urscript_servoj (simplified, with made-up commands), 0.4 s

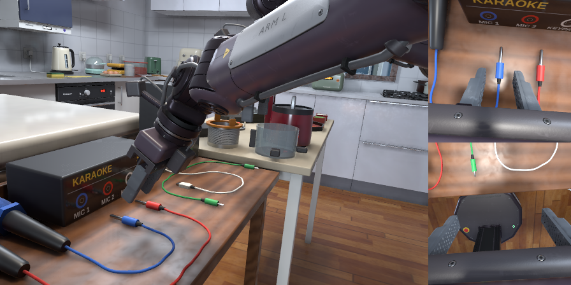R joints -13 0 -15 118 -14 -105 28, 358 -115 193, 0 0 -100, 0 -100 0, 110. L joints 10 24 -50 88 1 -57 52, 491 95 71, 50 -1 -87, -3 -100 -1, 36. Torso joints 864. Base. Camera 196 529 283, 35 -91 -23, -93 -37 7
right: servoj([-0.2330, -0.0015, -0.2697, 2.0573, -0.2411, -1.8393, 0.4950])
right: rq_move(0)
left: servoj([0.1768, 0.4224, -0.8740, 1.5375, 0.0139, -0.9912, 0.9073])
left: rq_move(172)
set_torso([0.864])
set_base([0.000, 0.000, 0.0000])

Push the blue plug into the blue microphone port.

right: servoj([-0.2329, -0.0018, -0.2693, 2.0565, -0.2411, -1.8392, 0.4947])
left: servoj([0.1799, 0.4165, -0.8730, 1.5210, 0.0123, -0.9797, 0.9060])
set_base([0.000, 0.000, -0.0001])
